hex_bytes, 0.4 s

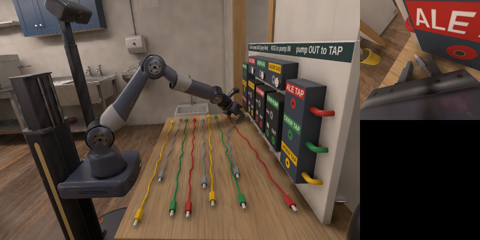R 293 382 1059, 63 65 42, 55 0 -84, 40. Base. Camera 404, -3 34 94, 99 10 0

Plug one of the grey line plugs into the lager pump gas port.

7FE8078097FF830806A2F800800800
